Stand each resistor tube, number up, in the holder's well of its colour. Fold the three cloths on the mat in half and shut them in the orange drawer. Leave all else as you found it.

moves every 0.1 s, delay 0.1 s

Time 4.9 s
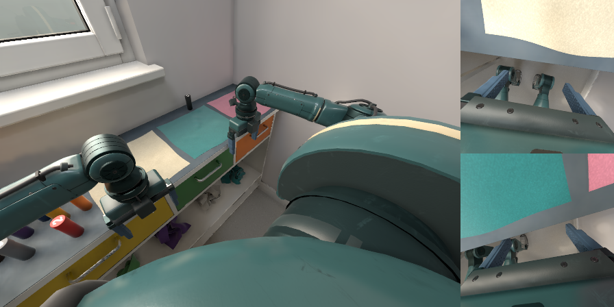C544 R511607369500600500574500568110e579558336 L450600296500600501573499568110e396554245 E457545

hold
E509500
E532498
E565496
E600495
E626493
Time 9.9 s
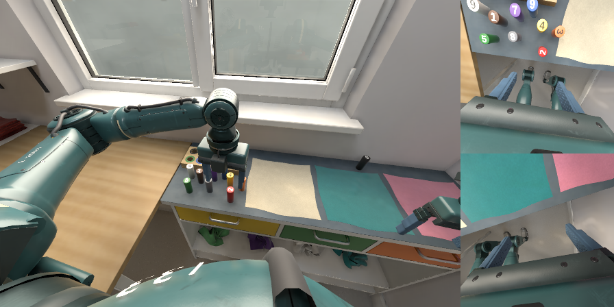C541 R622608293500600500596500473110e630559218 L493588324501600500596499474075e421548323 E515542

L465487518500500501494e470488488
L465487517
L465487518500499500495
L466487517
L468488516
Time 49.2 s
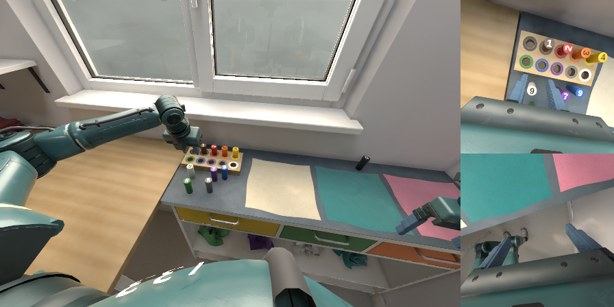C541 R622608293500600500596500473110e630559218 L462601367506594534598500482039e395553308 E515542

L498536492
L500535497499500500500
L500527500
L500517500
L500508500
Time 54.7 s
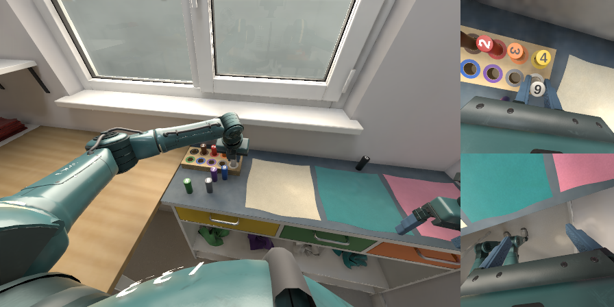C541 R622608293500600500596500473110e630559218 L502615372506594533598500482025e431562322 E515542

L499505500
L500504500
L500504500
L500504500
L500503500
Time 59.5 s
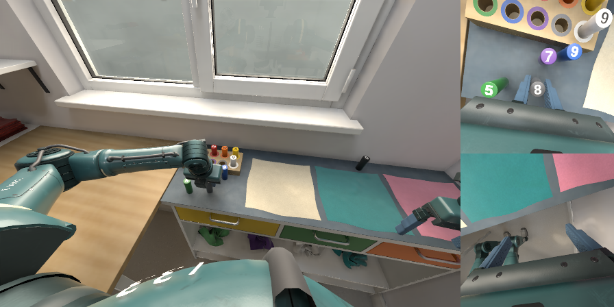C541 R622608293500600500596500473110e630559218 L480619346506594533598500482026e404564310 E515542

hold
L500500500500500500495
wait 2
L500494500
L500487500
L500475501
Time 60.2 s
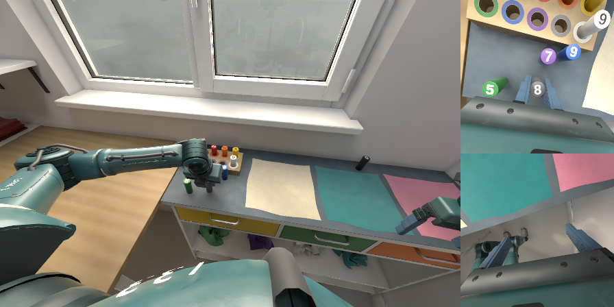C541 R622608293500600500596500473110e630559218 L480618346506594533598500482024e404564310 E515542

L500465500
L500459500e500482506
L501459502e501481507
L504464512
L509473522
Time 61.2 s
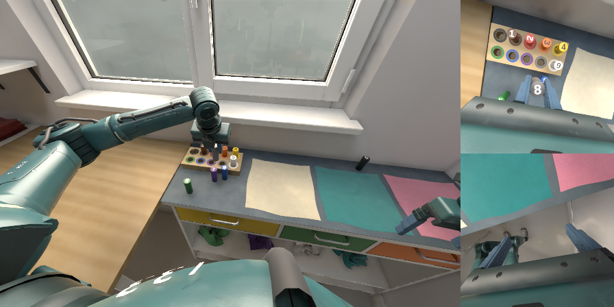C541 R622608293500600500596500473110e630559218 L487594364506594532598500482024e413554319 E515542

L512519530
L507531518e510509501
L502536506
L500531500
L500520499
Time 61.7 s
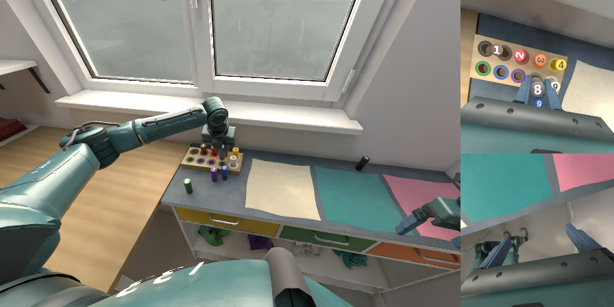C541 R622609293500600500596500473110e630559218 L491606374506594533598500482024e422558321 E515542

L500509500
hold
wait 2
L500501500
L499503500
L499506501
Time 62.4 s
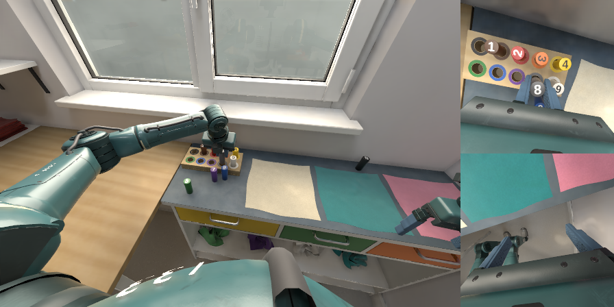C541 R622609293500600500596500473110e630559218 L491610374506594533598500482024e422560320 E515542

L499506501
L500506500
L500506500
L500506500
L500506500
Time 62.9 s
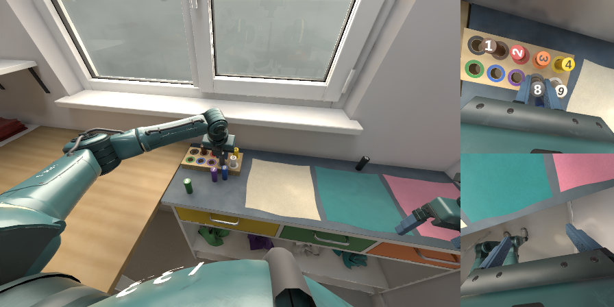C541 R622609293500600500596500473110e630559218 L490613375506594533598500482024e422562320 E515542

L501505499
L501505499
L500504500
L500505500
L500504500
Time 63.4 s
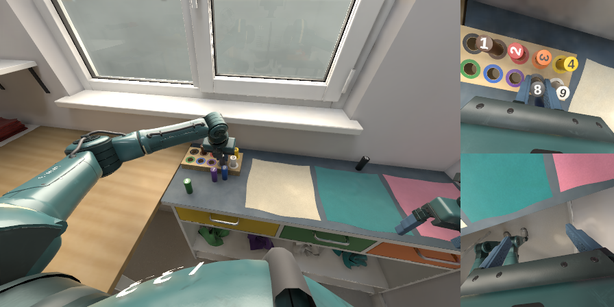C541 R622609293500600500596500473110e630559218 L490616375506594533598500482024e422563320 E515542

L500504500
L500504500
L500504500
L500503500
L500500500
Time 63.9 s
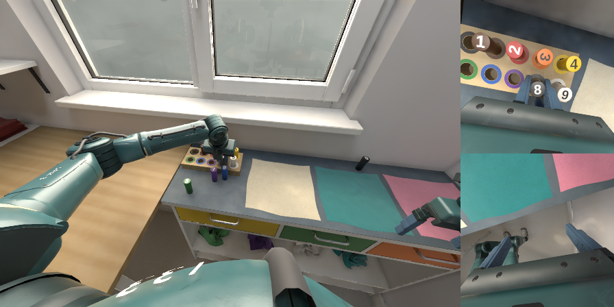C541 R622609293500600500596500473110e630559218 L490618375506594533598500482024e422564320 E515542

hold
hold
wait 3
L500500500500500500511
hold
hold
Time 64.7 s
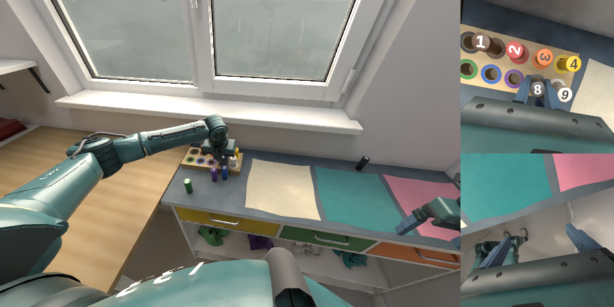C541 R622609293500600500596500473110e630559218 L490618375506594533598500482030e422564320 E515542

hold
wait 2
L500495500
L500489500
L500478500
L500470499
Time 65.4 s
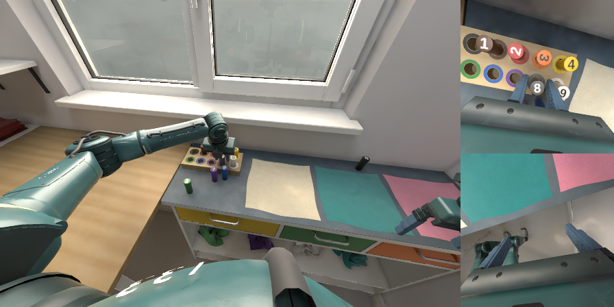C541 R622609293500600500596500473110e630559218 L490615375506594533598500482035e422563320 E515542

L498467497500501500500
L497471494500503500500
L496480492500508500500
L496490490500513500500
L496498489500515500500
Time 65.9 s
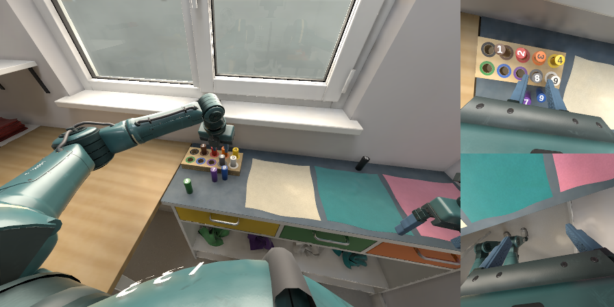C541 R622609293500600500596500473110e630559218 L489601372509594533597500474035e419558320 E515542

L496500487500516500500
L495501486499516499500
L494501486499516499500
L494502486500516500500e484496493
L495502486500516500500
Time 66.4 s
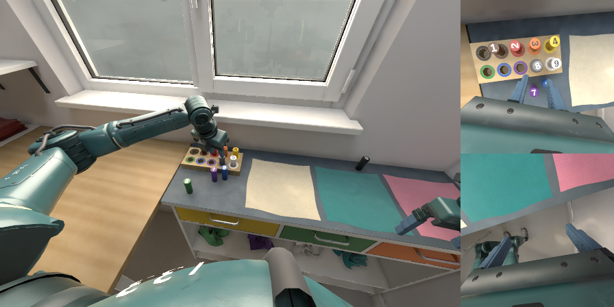C541 R622609293500600500596500473110e630559218 L487601365518594529585500448035e411557317 E515542

L496504488500516500500
L496508490499515500500
L496518491499510500500
L497528492
L498535495
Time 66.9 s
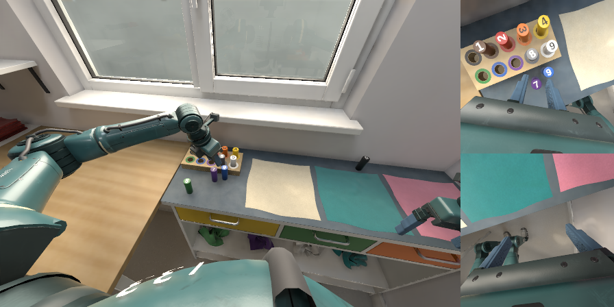C541 R622608293500600500596500473110e630559218 L484606359524594524571500429035e404557313 E515542

L499534498
L500526499
L500516500
L500507501
L500502500
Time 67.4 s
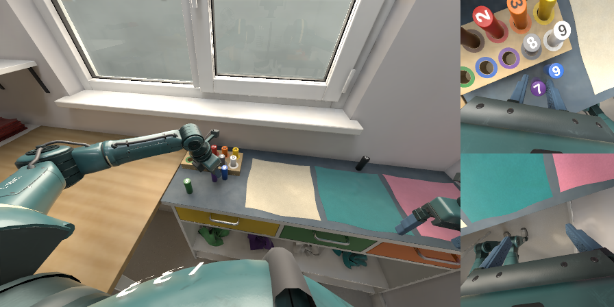C541 R622608293500600500596500473110e630559218 L484619358524594524571500429035e404563311 E515542

hold
hold
L500500500500500500495
hold
L500500500500500500495
hold
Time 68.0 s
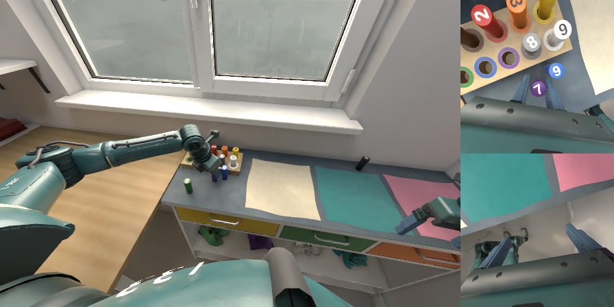C541 R622608293500600500596500473110e630559218 L484620358524594524571500429030e404563311 E515542

L500500500500500500495
hold
L500500500500500500495
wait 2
L500495500
L500487500
L500474501
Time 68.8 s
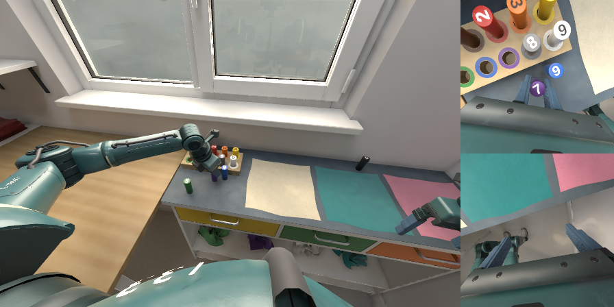C541 R622608293500600500596500473110e630559218 L484618358524594524571500429025e404563311 E515542

L500465501
L500459501e498481505
L500459501
L499465505500497500500
L498475510500493500500
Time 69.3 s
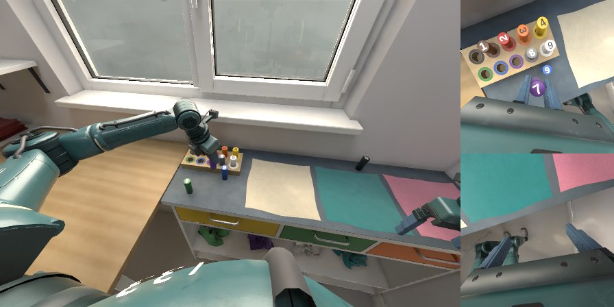C541 R622609293500600500596500473110e630559218 L484599359524594524571500430025e403556313 E515542

L497485513500488500500
L496493514500485501500
L496497515500484501500
L496500516500484500500
L495500517501484500500
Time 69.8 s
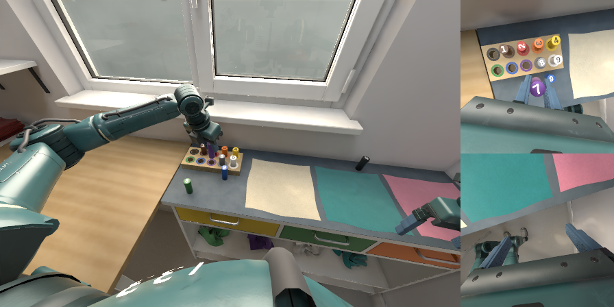C541 R622609293500600500596500473110e630559218 L482594366517594528586500448025e407553316 E515542

L495500516501484500500
L495501515501483500500
L496504514500484500500
L497510513500487501500
L497518511500490501500
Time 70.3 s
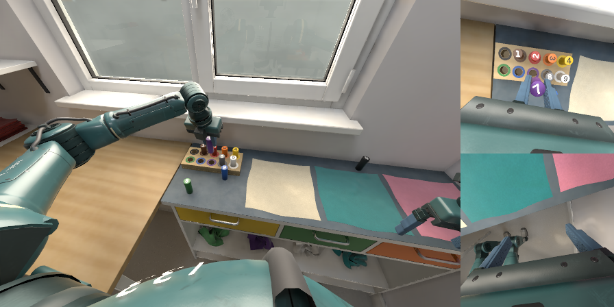C541 R622609293500600500596500473110e630559218 L480595374509594533597500475025e411554318 E515542

L498529507500494500500
L498535503
L500529500e499509497
L500518500
L500508500
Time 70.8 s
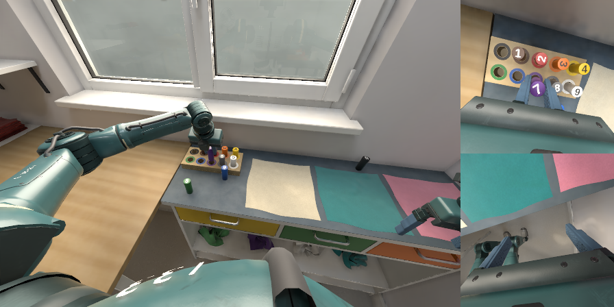C541 R622609293500600500596500473110e630559218 L479609376506594533598500482025e413559317 E515542

hold
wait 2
L500501500
L500503500
L499505500
L500506500
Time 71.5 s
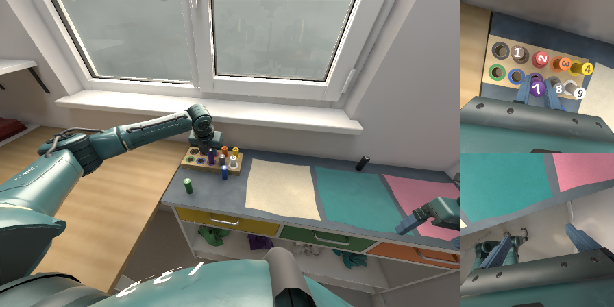C541 R622608293500600500596500473110e630559218 L479611376506594533598500482025e413560317 E515542

L500506500
L500506500
L500506500
L500506500
L500506500
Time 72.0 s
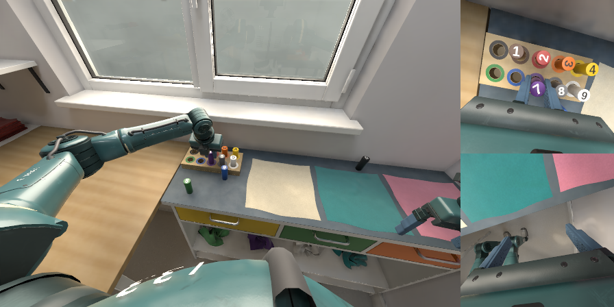C541 R622608293500600500596500473110e630559218 L479614376506594533598500482025e413561317 E515542

L500505500
L500504500
L500504500
L500504500
L500504500
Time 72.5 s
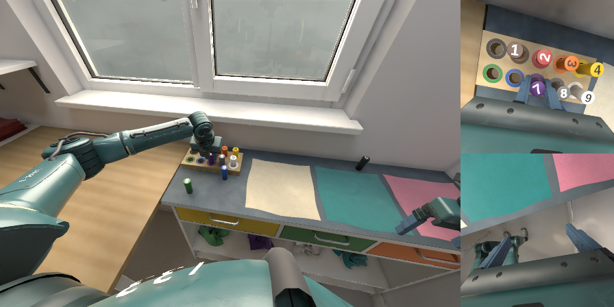C541 R622608293500600500596500473110e630559218 L479616376506594533598500482025e413562317 E515542

L500503499
L500504499
hold
L500500500500500500500
hold
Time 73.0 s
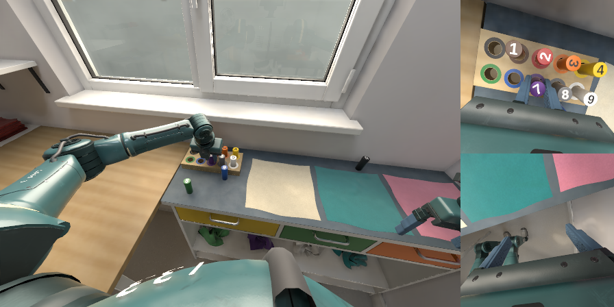C541 R622609293500600500596500473110e630559218 L479618376506594534598500482025e413563316 E515542

hold
hold
hold
hold
L500500500500500500510
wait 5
L500495500
L500489500
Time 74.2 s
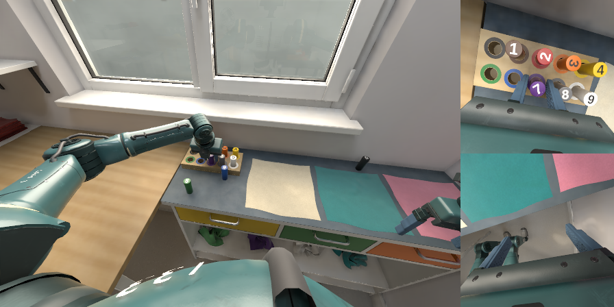C541 R622608293500600500596500473110e630559218 L479618376506594534598500482035e413563316 E515542

L500478500
L500469499
L504465496
L508468491500500500503
L516480483
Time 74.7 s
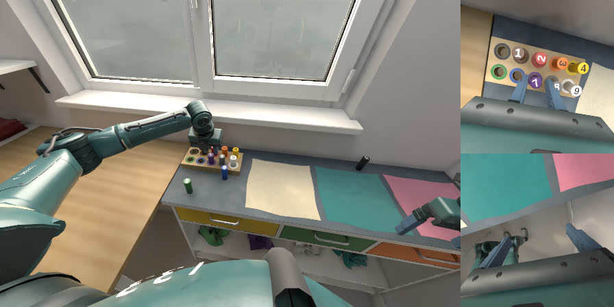C541 R622608293500600500596500473110e630559218 L479605376506594534598500482035e413558317 E515542

L522493477
L526503473
L525508474e513504504
L518518481
L510529489500500500503
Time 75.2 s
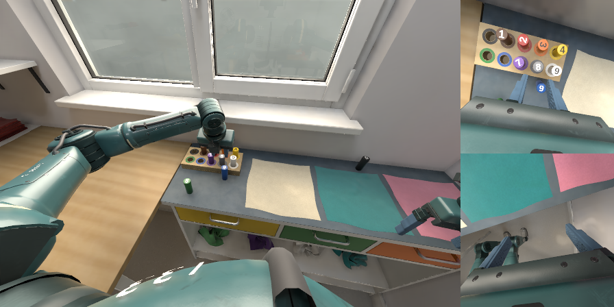C541 R622609293500600500596500473110e630559218 L490602364506594534598500482038e417559319 E515542

L504536494
L501535498
L500527500
L500517500
L500507500
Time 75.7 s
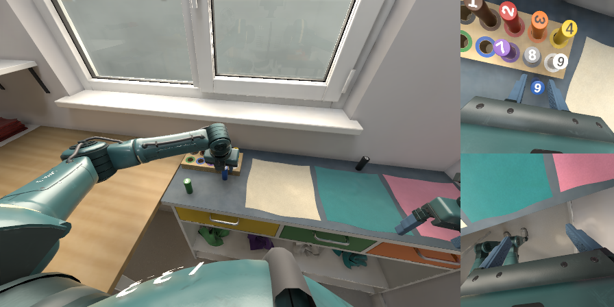C541 R622609293500600500596500473110e630559218 L493618361506594533598500482041e419566318 E515542

hold
hold
hold
L500500500500500500495
hold
L500500500500500500495
